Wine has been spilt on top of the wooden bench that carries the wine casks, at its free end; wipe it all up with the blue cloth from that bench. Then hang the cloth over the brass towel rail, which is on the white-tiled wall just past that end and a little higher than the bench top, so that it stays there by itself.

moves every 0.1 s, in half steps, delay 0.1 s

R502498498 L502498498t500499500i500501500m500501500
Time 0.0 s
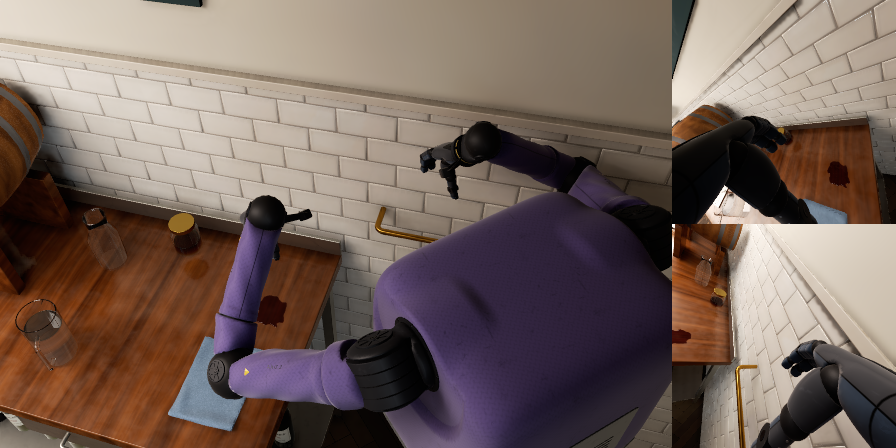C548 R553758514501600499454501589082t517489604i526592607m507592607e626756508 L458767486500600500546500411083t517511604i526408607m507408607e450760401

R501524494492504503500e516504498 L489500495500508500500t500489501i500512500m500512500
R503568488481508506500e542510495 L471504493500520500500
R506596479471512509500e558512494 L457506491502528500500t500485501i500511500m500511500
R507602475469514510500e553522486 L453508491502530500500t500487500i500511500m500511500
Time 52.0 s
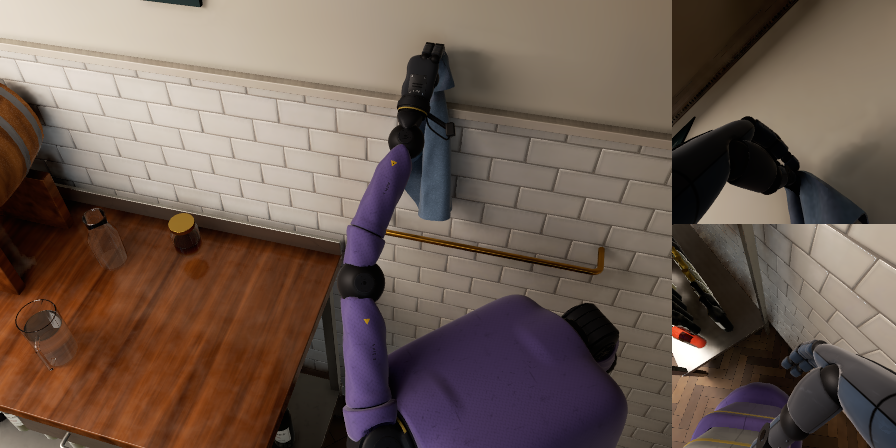C548 R565911479473575439487560579082t517489604i526592607m507592607e654875468 L552697543530508595497600492000t515465606i526457607m507457607e507757445

hold
hold
hold
hold
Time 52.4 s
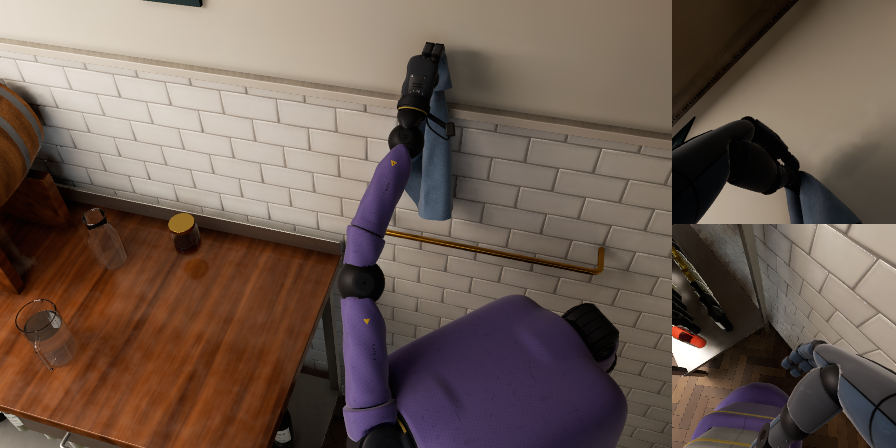C548 R565911479473575439487560579082t517489604i526592607m507592607e654875468 L552697543530508595497600492000t515465606i526457607m507457607e507757445

hold
hold
hold
hold
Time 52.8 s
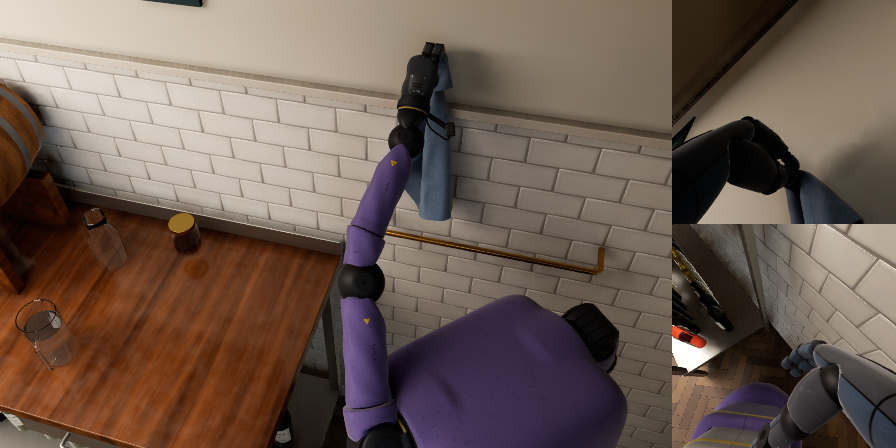C548 R565911479473575439487560579082t517489604i526592607m507592607e654875468 L552697543530508595497600492000t515465606i526457607m507457607e507757445

hold
hold
hold
hold
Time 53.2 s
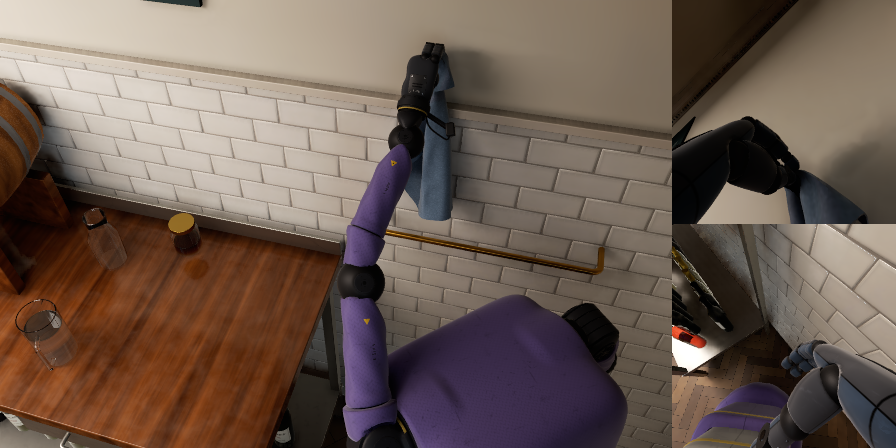C548 R565911479473575439487560579082t517489604i526592607m507592607e654875468 L552697543530508595497600492000t515465606i526457607m507457607e507757445

hold
hold
hold
hold
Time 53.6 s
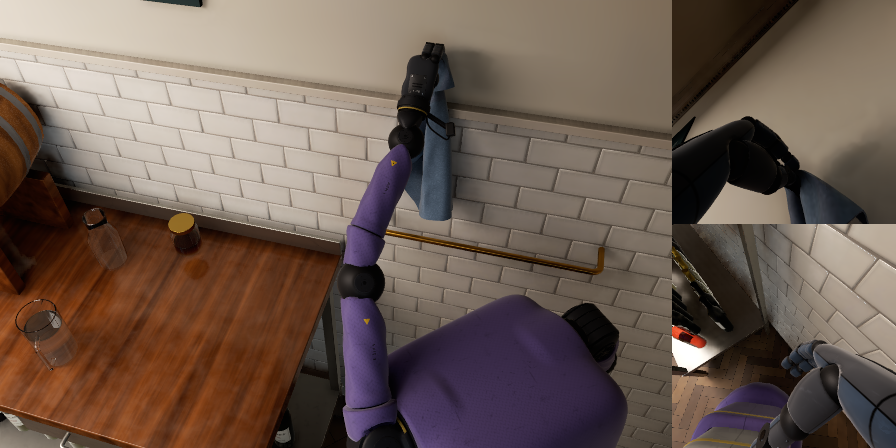C548 R565911479473575439487560579082t517489604i526592607m507592607e654875468 L552697543530508595497600492000t515465606i526457607m507457607e507757445

hold
hold
hold
hold
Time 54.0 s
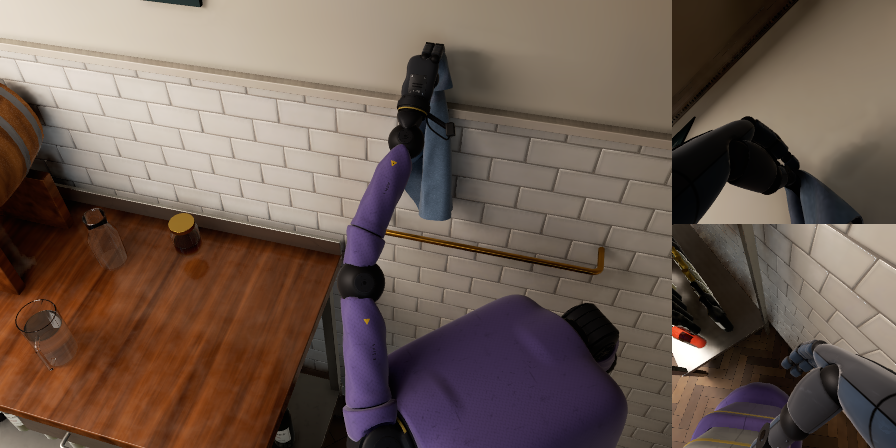C548 R565911479473575439487560579082t517489604i526592607m507592607e654875468 L552697543530508595497600492000t515465606i526457607m507456607e507757445

hold
hold
hold
hold
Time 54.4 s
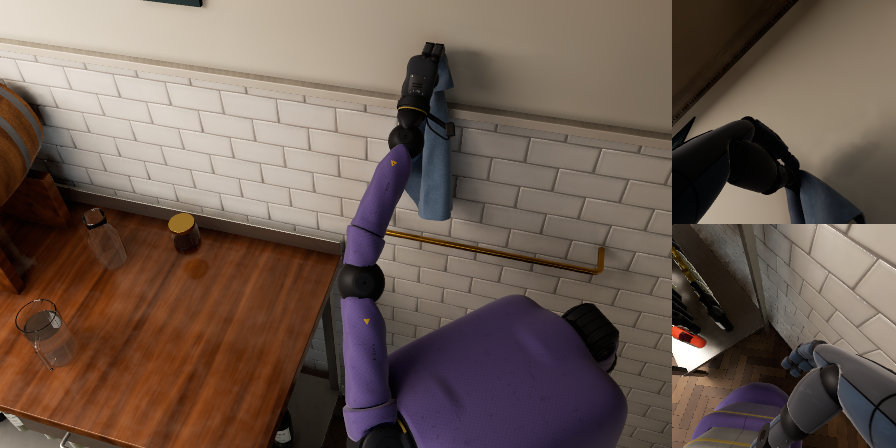C548 R565911479473575439487560579082t517489604i526592607m507592607e654875468 L552697543530508595497600492000t515465606i526457607m507456607e507757445

hold
hold
hold
hold
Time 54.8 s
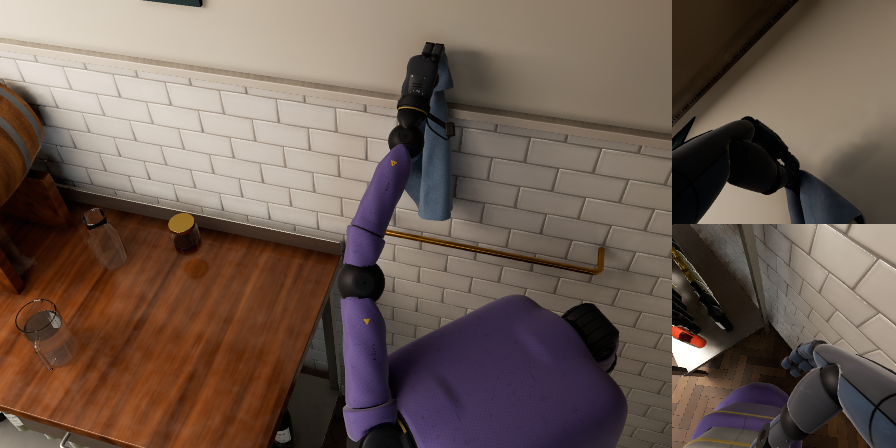C548 R565911479473575439487560579082t517489604i526592607m507592607e654875468 L552697543530508595497600492000t515465606i526457607m507456607e507757445

hold
hold
hold
hold
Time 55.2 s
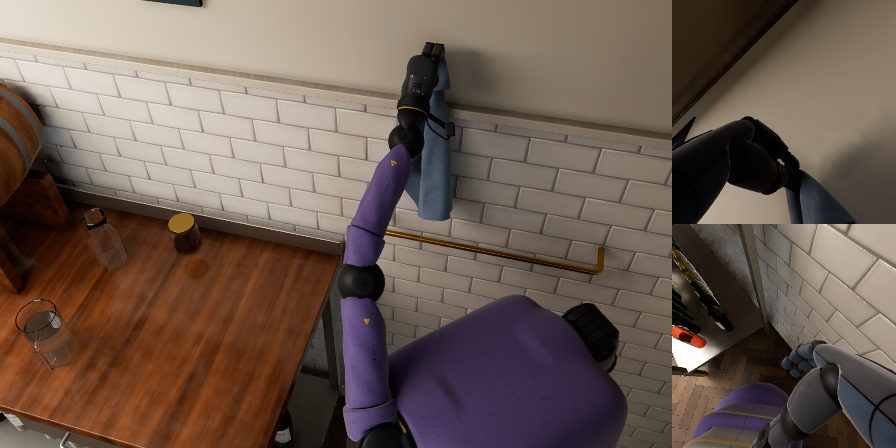C548 R565911479473575439487560579082t517489604i526592607m507592607e654875468 L552697543530508595497600492000t515465606i526456607m507456607e507757445

hold
hold
hold
hold
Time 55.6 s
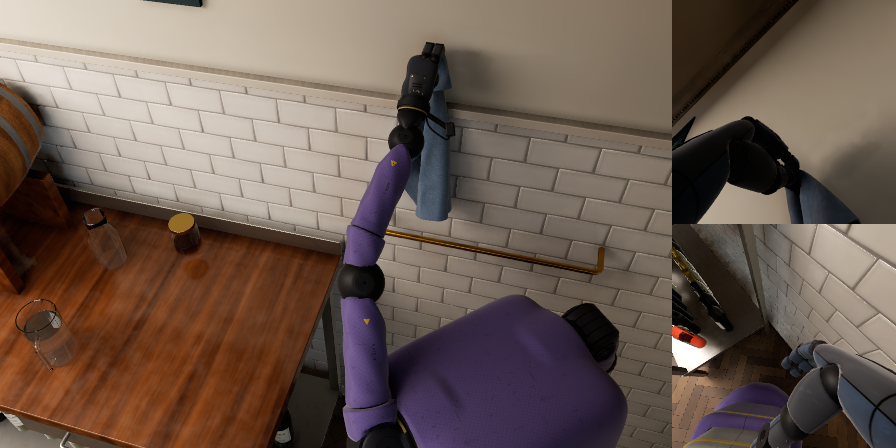C548 R565911479473575439487560579082t517489604i526592607m507592607e654875468 L552697543530508595497600492000t515465606i526456607m507456607e507757445

hold
hold
hold
hold
